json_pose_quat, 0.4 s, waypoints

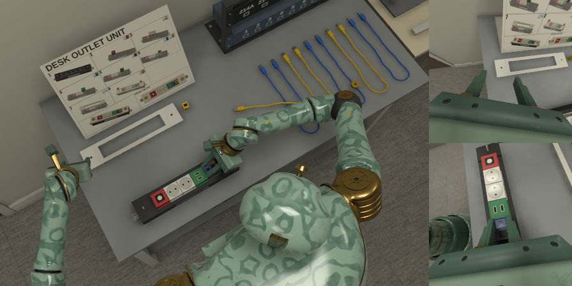R 392 -12 70, 0 59 -81, 100 1 1, 24. L 577 325 162, 55 -19 -82, -34 -94 -1, 59. Base. Camera 34 164 1430, 29 -16 -94, -50 -86 -1
{"right": {"position": [0.392, -0.012, 0.070], "rotation": [0.216, -0.670, -0.676, -0.221], "gripper": 0.024}, "left": {"position": [0.577, 0.325, 0.162], "rotation": [0.049, 0.938, -0.167, 0.299], "gripper": 0.059}, "base": [0.000, 0.000, 0.000]}

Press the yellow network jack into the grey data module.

{"right": {"position": [0.391, -0.013, 0.072], "rotation": [0.215, -0.669, -0.676, -0.221], "gripper": 0.036}}
